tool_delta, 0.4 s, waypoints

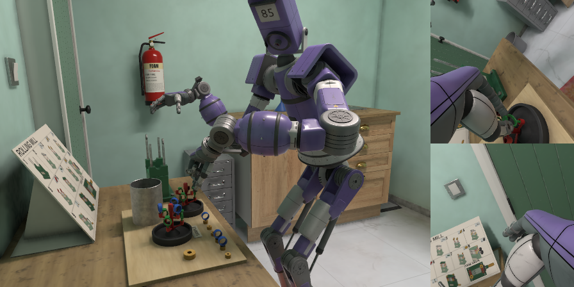R -213 145 1325, -23 49 -84, -97 -16 18, 96, tips 15 -12 123, 21 106 124, 4 106 125, -13 107 122. L -71 338 922, -39 92 -12, 29 0 -96, 2, tips 16 -33 124, 16 -57 126, 6 -43 68, -10 -41 60. Base. Camera 1224, -1 22 98, 100 3 0

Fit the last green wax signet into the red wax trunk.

Rt500500500r500500500 L501500501500500500501t500502500i500499500m500500500r500500500 B500500500
